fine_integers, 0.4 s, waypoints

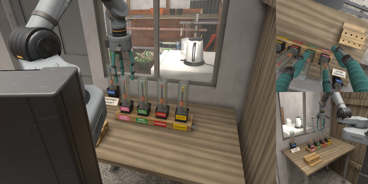R 512 -92 335, 1 0 -100, -71 70 -1, 70. Base. Camera -339 -234 723, 87 8 -48, 6 -100 -5
51208,-9196,33467,-12036,28919,-43,7038,0,0,0

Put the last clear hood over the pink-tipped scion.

50414,-9311,33286,-12066,28999,3,7040,-1,18,-1
